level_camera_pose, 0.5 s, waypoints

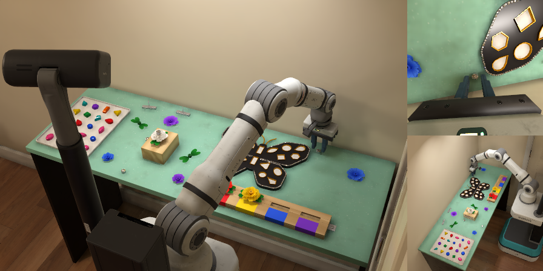R 350 1238 1320, 6 100 7, -82 1 58, 27. Base. Camera 1267, -4 66 75, 100 5 0
R587810580506600507418501558027 B500500500

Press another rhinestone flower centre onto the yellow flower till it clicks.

R588812580
